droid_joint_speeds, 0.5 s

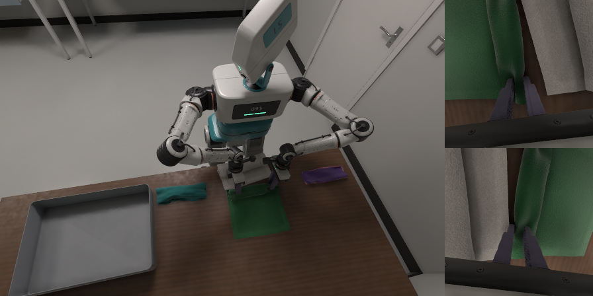R joints 105 25 -128 131 57 -57 25, 365 -85 822, 30 11 -95, 95 1 30, 19. L joints 95 34 -116 127 65 -65 9, 367 93 821, 20 -10 -97, -98 0 -20, 20. Torso joints 345. Base. Camera 718 -305 1888, -49 15 -86, 19 98 6

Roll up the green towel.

[-0.10, -0.04, -0.04, 0.17, -0.47, -0.26, 0.33, 0.96, -0.04, -0.02, -0.04, 0.13, -0.32, -0.09, 0.25, 0.95, 0.000, 0.000, 0.000, 0.000]
